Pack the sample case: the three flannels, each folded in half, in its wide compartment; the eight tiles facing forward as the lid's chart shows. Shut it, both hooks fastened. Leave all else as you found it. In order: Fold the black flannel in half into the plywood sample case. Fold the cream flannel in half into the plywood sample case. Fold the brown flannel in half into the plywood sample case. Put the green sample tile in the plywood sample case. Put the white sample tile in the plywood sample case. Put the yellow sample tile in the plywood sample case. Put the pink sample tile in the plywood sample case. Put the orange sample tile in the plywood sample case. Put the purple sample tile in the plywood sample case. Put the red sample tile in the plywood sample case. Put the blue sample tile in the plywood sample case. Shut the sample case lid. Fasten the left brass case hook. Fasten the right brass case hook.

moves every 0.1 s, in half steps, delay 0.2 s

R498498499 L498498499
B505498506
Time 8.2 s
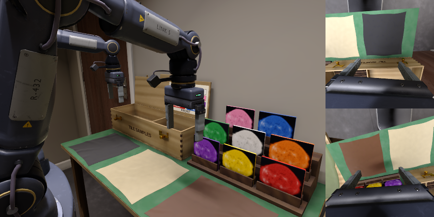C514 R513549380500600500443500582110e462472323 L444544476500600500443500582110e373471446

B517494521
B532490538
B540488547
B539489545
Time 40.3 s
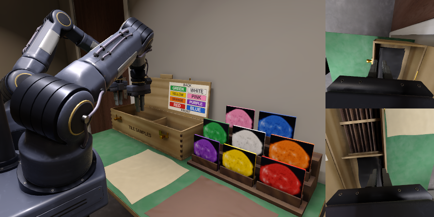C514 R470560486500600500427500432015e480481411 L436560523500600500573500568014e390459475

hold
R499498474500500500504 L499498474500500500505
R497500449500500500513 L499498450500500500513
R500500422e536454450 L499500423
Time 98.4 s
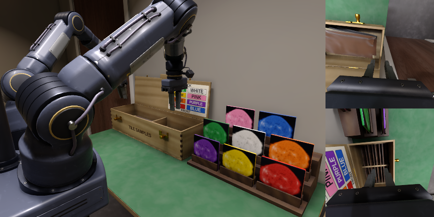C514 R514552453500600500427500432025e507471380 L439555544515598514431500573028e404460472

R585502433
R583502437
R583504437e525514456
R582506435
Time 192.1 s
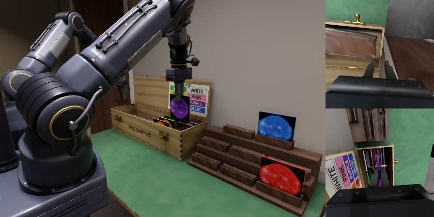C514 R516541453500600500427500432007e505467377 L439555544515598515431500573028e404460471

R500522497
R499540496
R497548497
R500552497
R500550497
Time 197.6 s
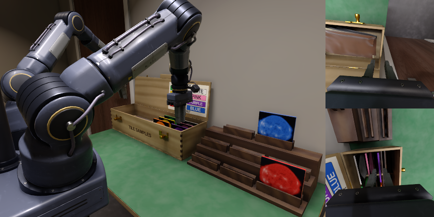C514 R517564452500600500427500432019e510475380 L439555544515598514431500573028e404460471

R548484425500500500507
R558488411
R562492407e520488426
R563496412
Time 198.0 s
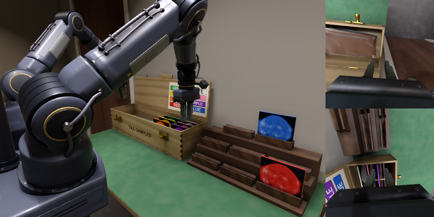C514 R524560441500600500427500432026e511471372 L439555544515598514431500573028e404460471

R562498416
R561498419
R566500412
R568498410
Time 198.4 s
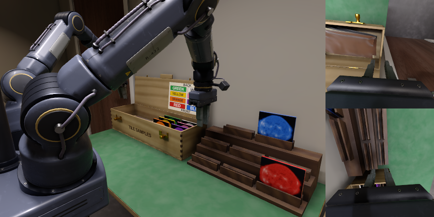C514 R537560423500600500427500432026e514468357 L439555544515598514431500573028e404460471

R571500408
R570500411
R572500409
R567498416
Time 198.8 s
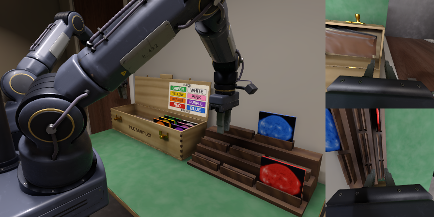C514 R551560405500600500427500432026e515467345 L439555544515598515431500573028e404460471

R566500417e512518460
R560500426
R555502432
R552504438
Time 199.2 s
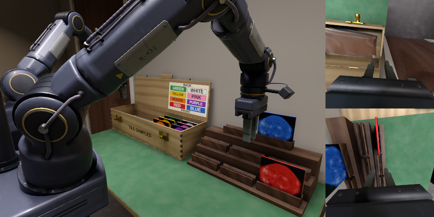C514 R565560388500600500427500432026e516469336 L439555544515598515431500573028e404460471

R546512446
R540526454
R532542461
R520546477
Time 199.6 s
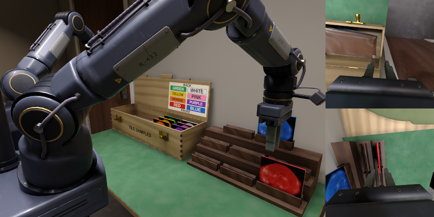C514 R576562376500600500427500432026e518473331 L439555544515598515431500573028e404460472

R509544489
R499532499
R497522500
R497512500
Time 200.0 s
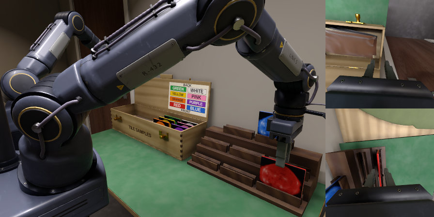C514 R580571372500600500427500432026e522478330 L439555544515598515431500573028e404460472

hold
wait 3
R499498499500500500493
hold
hold
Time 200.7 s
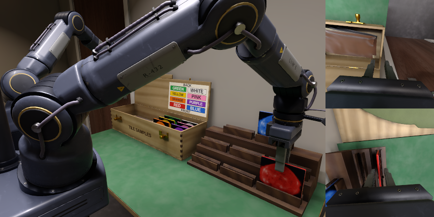C514 R580574372500600500427500432026e522480331 L439555544515598515431500573028e404460472

R497498500
hold
R497498500500500500493
hold
R499498499500500500496
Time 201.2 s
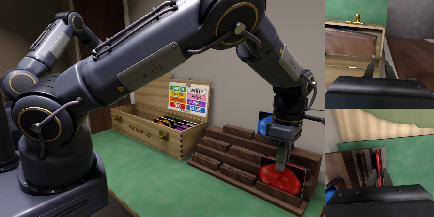C514 R579574372500600500427500432012e522480331 L439555544515598515431500573028e404460472

hold
R499498499501500499497
hold
hold
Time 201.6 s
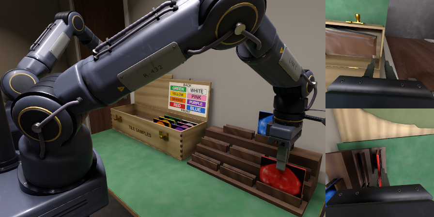C514 R579574372500600500427500432007e522480331 L439555544515598515431500573028e404460472

hold
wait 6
R497490500
R497480500
R497464500500500500500
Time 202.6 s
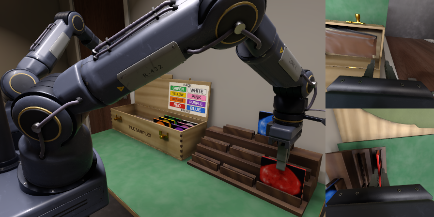C514 R579574372500600500427500432007e522480330 L439555544515598515431500573028e404460472

R497454500
R496442501
R494438505
R487432512
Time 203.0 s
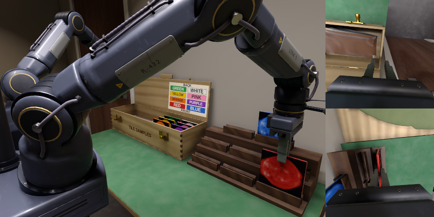C514 R579566372500600500427500432007e521477330 L439555544515598515431500573028e404460472

R479430521
R468438531
R461446537
R449450551e482476510
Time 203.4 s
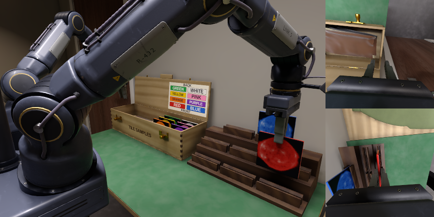C514 R576552376500600500427500432007e516469331 L439555544515598515431500573028e404460472

R441454560
R432460568
R425464575
R423470576
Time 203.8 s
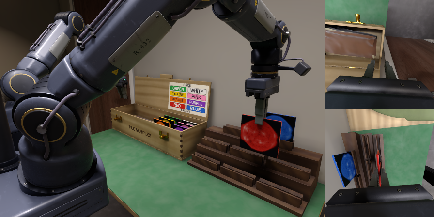C514 R566544386500600500427500432007e512465333 L439555544515598515431500573028e404460471

R425478578
R428488575
R428494575
R426498574
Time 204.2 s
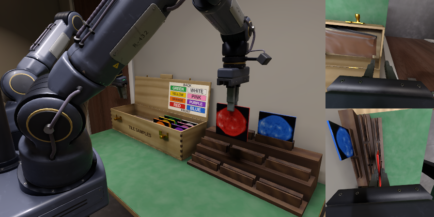C514 R551539402501600500427500432007e509460338 L439555544515598515431500573028e404460471

R423498576
R422498580
R422498580
R422498580e501512558
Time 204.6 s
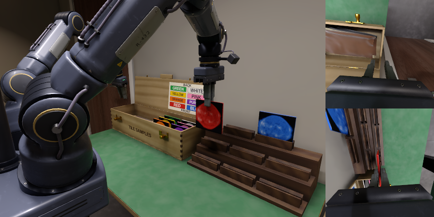C514 R536539418500600500427500432007e507459347 L439555544515598515431500573028e404460471

R422498580
R426498576
R425498575
R428498572
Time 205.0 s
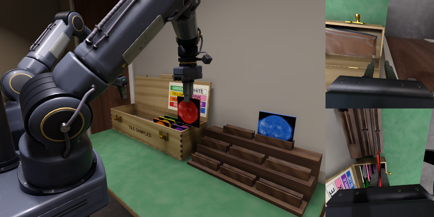C514 R521539435500600500427500432007e507460358 L439555544515598515431500573028e404460471

R432498568
R435498566
R440498559
R443498556
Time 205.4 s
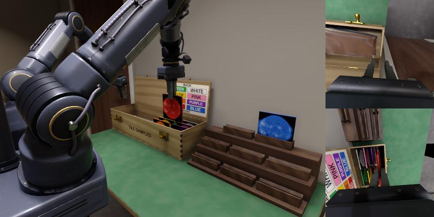C514 R507539450500600499427500432007e503462372 L439555544515598515431500573028e404460471

R449500551
R453502547
R456504541
R467502532
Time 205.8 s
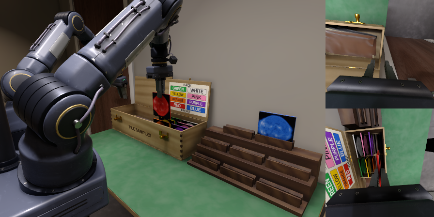C514 R495539462500600500427500432007e499465383 L439555544515598515431500573028e404460471

R476500521
R490498509
hold
R500498497
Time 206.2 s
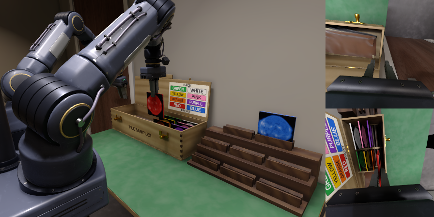C514 R489540468500600500427500432007e495468390 L439555544515598514431500573028e404460471

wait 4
R500498494
hold
hold
hold
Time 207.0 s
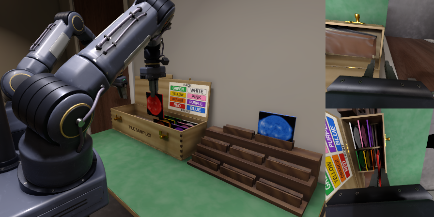C514 R489540468500600500427500432007e495468391 L439555544515598514431500573028e404460471

R500510497
R500524497e511516506
R500540497
R500546497
R497552497
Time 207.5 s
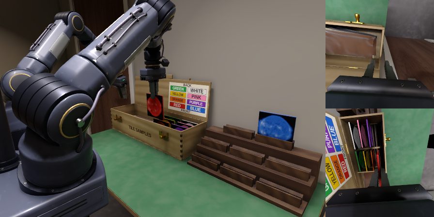C514 R489542468500600500427500432007e495469391 L439555544515598514431500573028e404460471

R497552497
R499552499
R500550497
R500540497
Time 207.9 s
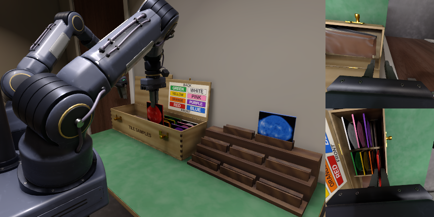C514 R489553468500600500427500432007e497472393 L439555544515598514431500573028e404460471

R500528497
hold
R499502496
hold
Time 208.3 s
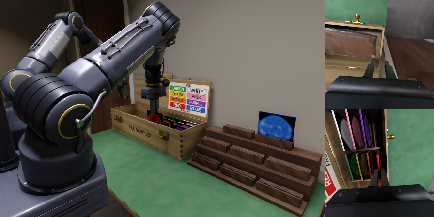C514 R489562468500600500427500432007e498476395 L439555544515598514431500573028e404460471

hold
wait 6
R499500499
R500504500
R501508499
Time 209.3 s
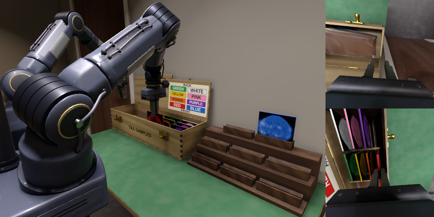C514 R489562468500600500427500432007e498476395 L439555544515598514431500573028e404460471

R500508497
R500510497
R499510499
R500510497
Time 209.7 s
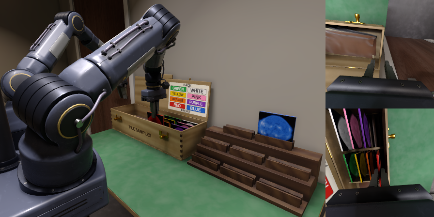C514 R489564468500600500427500432007e498477396 L439555544515598514431500573028e404460471

R500508497
R500510497
R500510497
R500510497
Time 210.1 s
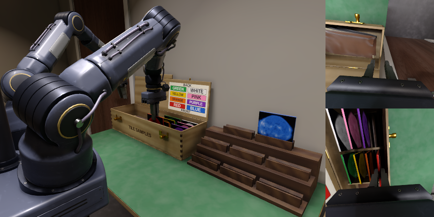C514 R489567468500600500427500432007e498478396 L439555544515598514431500573028e404460471

R499510496
R499510496
R500508497
R500508497
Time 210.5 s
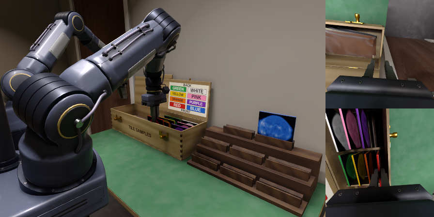C514 R489569468500600500427500432007e499479397 L439555544515598514431500573028e404460471

R500510497
R500510497
R499510499
R499508499
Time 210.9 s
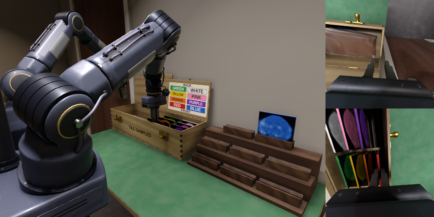C514 R489572468500600500427500432007e499480397 L439555544515598514431500573028e404460471

R500506497
R500504497
hold
hold
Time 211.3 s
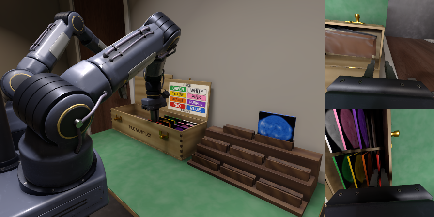C514 R489574469500600500427500432007e499481398 L439555544515598514431500573028e404460471

hold
R500498497500500500509
hold
hold
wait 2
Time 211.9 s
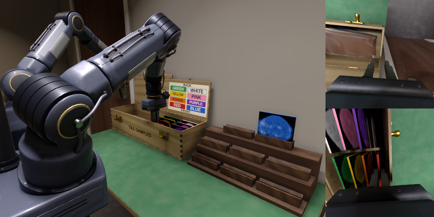C514 R489574469500600500427500432007e499482398 L439555544515598514431500573028e404460471

hold
hold
hold
R500484497
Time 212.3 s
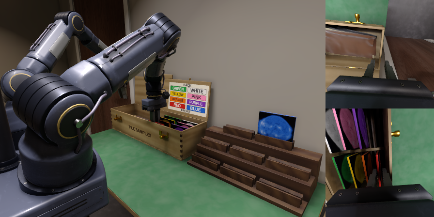C514 R489574469500600500427500432016e499482398 L439555544515598514431500573028e404460471

R500466497
R499448499
R499444496
R508448491e505484482
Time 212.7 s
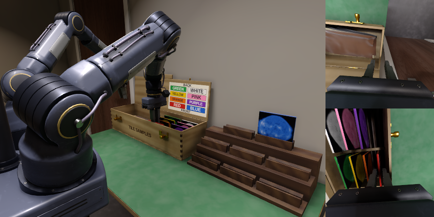C514 R489571468500600500427500432016e499480398 L439555544515598514431500573028e404460471

R521456484500500500505
R542464468
R559468455500500500509
R580470442
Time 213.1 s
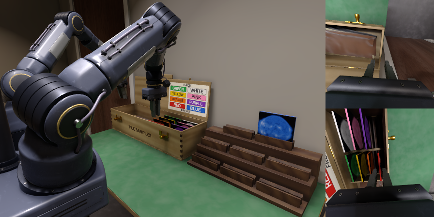C514 R491561467500600500427500432016e499476394 L439555544515598514431500573028e404460471

R587472439500500500507
R589474437
R586476440
R581474444
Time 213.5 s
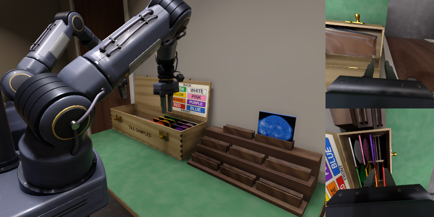C514 R505555457500600500427500432026e505471382 L439555544515598514431500573028e404460471

R580472445
R578472449
R579474451e522506462
R579474451
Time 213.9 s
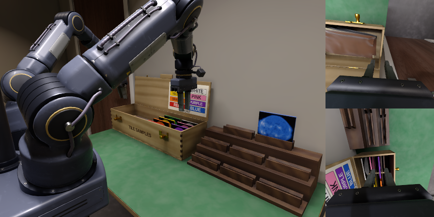C514 R522550446500600500427500432026e509468371 L439555544515598514431500573028e404460471

R579476451
R578478452
R579482451
R577486451
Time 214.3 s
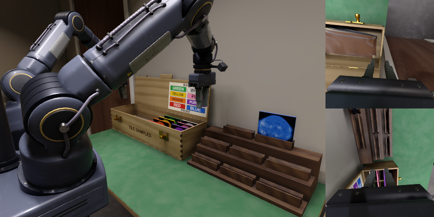C514 R539545436500600500427500432026e513469364 L439555544515598515431500573028e404460471

R578488449
R580490448
R580492448
R578492449
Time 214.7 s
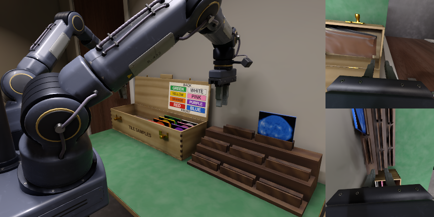C514 R557542425500600500427500432026e516472358 L439555544515598515431500573028e404460471

R577492448
R575494449
R571496453
R563496457
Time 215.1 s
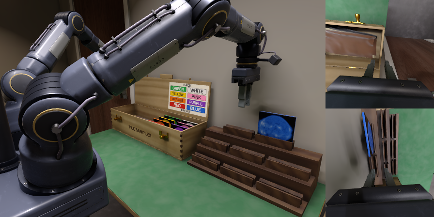C514 R571540416500600500427500432026e519475357 L439555544515598515431500573028e404460471

R556498461
R550508466
R543522473
R524532484
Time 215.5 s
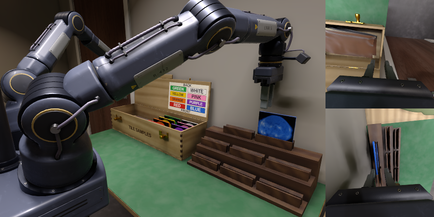C514 R585540407500600500427500432026e522482359 L439555544515598515431500573028e404460471

R507534493
R499528499
R496522498
hold
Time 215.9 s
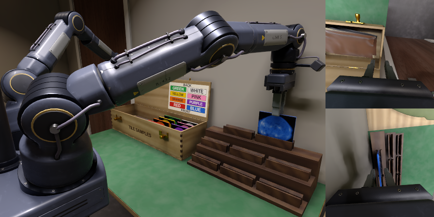C514 R591546404500600500427500432026e525489361 L439555544515598515431500573028e404460471

R496502498
hold
hold
hold
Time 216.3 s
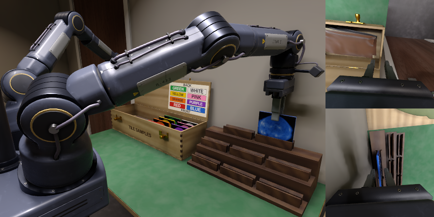C514 R591549404500600500427500432026e525489360 L439555544515598515431500573028e404460471

hold
hold
R496498501
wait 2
R497500497
hold
R497498497500500500493
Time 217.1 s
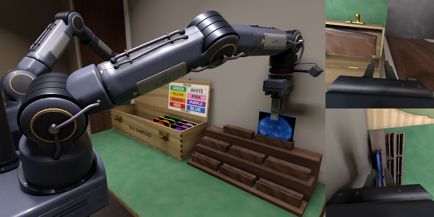C514 R591549404500600500427500432026e525489360 L439555544515598515431500573028e404460471

hold
hold
hold
R499500499500500500493
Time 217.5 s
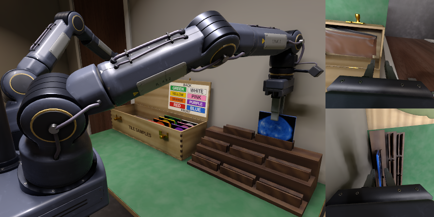C514 R591549404500600500427500432023e525489360 L439555544515598515431500573028e404460471

hold
R497498500500500500496
hold
R496498498500500500497
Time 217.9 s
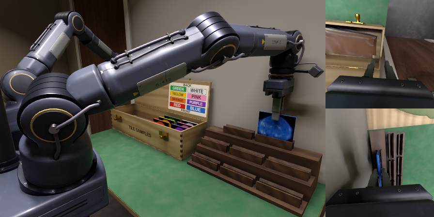C514 R591549404500600500427500432007e525489360 L439555544515598515431500573028e404460471

R497498497
hold
hold
hold
hold
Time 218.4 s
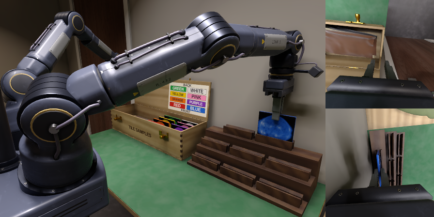C514 R591549404500600500427500432007e525489360 L439555544515598515431500573028e404460471

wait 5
R497488497
R496478498
R497464500
R496458501
R490452504
R480452510
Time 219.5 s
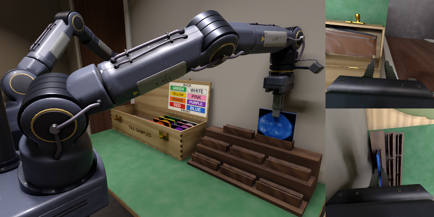C514 R591545404500600500427500432007e525489361 L439555544515598515431500573028e404460471

R464466516
R445484522e489460470
R423494525
R409496527
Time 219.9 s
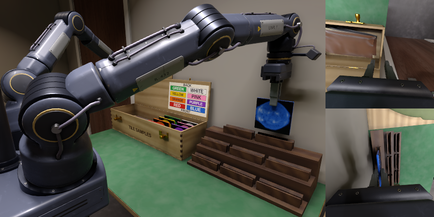C514 R587537406500600500427500432007e522484362 L439555544515598515431500573028e404460471

R396496531
R393496536
R397496538
R400498541
